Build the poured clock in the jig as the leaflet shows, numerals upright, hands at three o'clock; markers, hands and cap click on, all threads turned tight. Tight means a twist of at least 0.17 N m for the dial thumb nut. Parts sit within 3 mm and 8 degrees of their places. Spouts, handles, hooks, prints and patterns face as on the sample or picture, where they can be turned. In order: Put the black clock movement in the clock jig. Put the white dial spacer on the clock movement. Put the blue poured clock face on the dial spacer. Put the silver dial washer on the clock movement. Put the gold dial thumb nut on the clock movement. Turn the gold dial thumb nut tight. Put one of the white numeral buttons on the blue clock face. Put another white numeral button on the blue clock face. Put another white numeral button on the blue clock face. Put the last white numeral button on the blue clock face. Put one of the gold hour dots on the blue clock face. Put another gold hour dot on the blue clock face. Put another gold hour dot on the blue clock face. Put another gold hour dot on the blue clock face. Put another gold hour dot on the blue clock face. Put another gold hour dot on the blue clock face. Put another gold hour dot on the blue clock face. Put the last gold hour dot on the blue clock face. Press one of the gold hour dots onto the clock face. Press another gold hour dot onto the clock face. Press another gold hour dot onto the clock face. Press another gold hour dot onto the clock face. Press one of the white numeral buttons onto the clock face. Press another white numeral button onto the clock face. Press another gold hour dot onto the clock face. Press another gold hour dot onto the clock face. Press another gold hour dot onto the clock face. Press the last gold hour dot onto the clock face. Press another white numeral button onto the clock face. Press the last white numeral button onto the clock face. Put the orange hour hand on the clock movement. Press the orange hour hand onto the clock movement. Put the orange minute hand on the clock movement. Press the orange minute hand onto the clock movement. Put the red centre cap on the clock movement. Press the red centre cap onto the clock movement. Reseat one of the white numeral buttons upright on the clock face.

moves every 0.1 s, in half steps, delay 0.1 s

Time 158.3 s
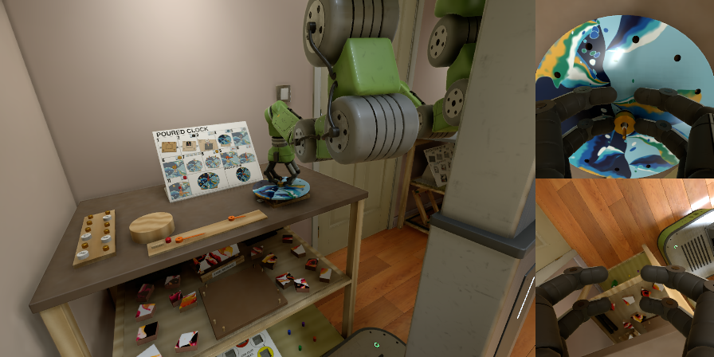C520 R627574501500600500501500400030t518477631i518523631m482523631r482477631e620529427 L511585460504600506585500447015t518516631i518485630m482483631r482518631e528529382

L510500484500612500500m500505498r500495498
L508500483500612500500r500494498
L503500481500610500500m500506498
L499500482500610500500r500493497
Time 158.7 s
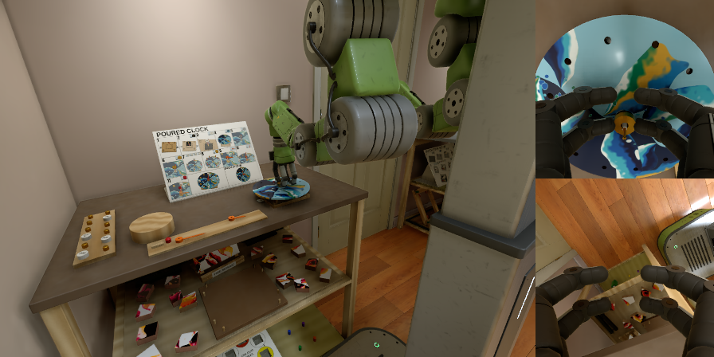C520 R627574501500600500501500400030t518477631i518523631m482523631r482477631e620529427 L513585457506600501518500402015t518516631i518485630m482483631r482518631e528532382

L497500482498610498500
L493500483498610500500m500506497
L489500483500610500500r500493497
L488500486500610500500r500492497
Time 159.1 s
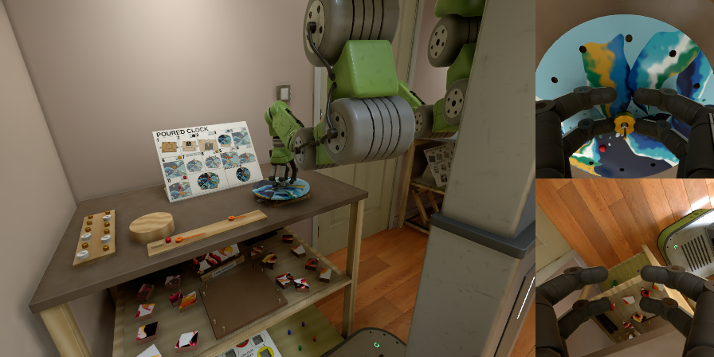C520 R627574501500600500501500400030t518477631i518523631m482523631r482477631e620529427 L512585454505600496440500420015t518516631i518485630m482483631r482518631e528534383

L486500490500612500500m500507497
L485500492500612500500r500492496
L483498494500610500500
Re500498500 L484500498498610500500e499512506
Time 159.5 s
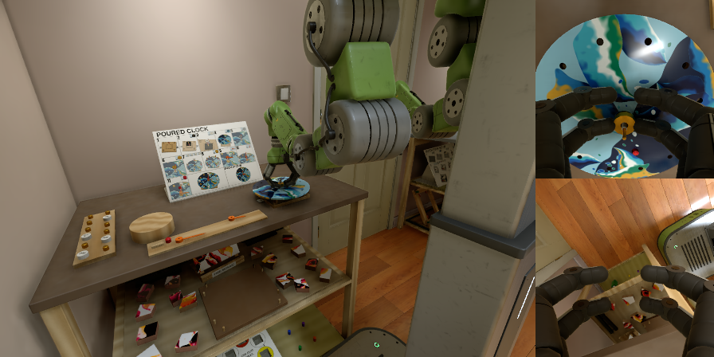C520 R627574501500600500501500400030t518477631i518523631m482523631r482477631e620529427 L508585452501600493400500491015t518516631i518485630m482483631r482517631e527538383

L484500502500610500500m500508497r500492496
Re500498500 L485500506500610500500r500491496e499512504
L487498508500612500500m500508496
L490498512500612500500
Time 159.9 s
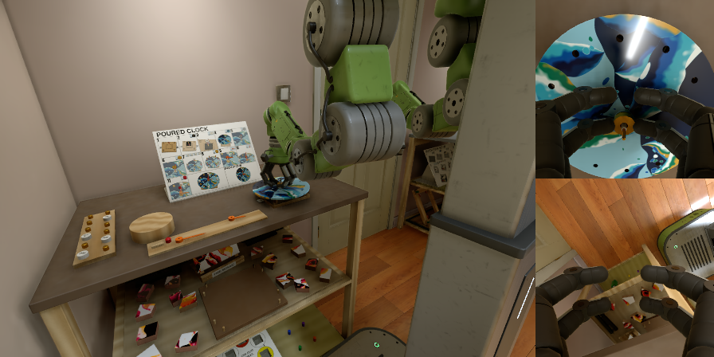C520 R627574501500600500501500400030t518477631i518523631m482523631r482477631e620529427 L505585453496600494426501568015t518516631i518485630m482483631r482517631e527541384

L492500513500610500500m500509496
Re500498500 L496500513502602502500r500491496e500516502
L500500510502588502500
L501498508500570500500
